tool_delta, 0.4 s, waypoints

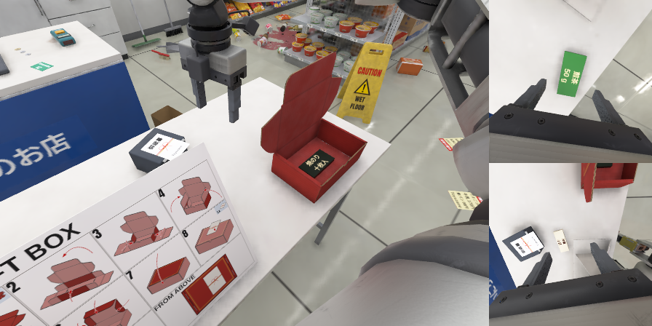R -55 278 398, 0 100 -2, 81 -1 -58, 74. L -513 451 125, 0 100 0, -49 0 -87, 89. Base. Head -30 48. Camera 1346, 0 74 67, 100 0 0

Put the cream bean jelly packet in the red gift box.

R439446630499480485503 L500500500 B500500500
